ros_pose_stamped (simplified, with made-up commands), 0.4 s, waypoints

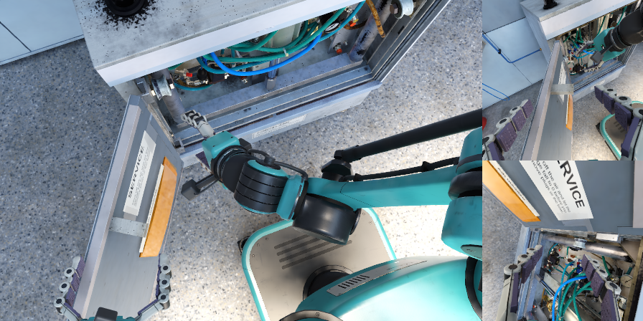R 472 229 797, 62 26 -74, 76 0 65, 80. L 289 398 928, 77 -23 -60, -32 -95 -4, 116. Camera 238 220 1585, 20 -7 -98, -35 -94 0
right_pose: {position: {x: 0.4719, y: 0.2287, z: 0.7975}, orientation: {x: 0.627, y: 0.689, z: 0.329, w: 0.154}}
right_gripper: {position: 0.0797}
left_pose: {position: {x: 0.2888, y: 0.3984, z: 0.9278}, orientation: {x: 0.880, y: -0.152, z: 0.446, w: 0.056}}
left_gripper: {position: 0.1160}

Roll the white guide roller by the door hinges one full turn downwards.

finished: true
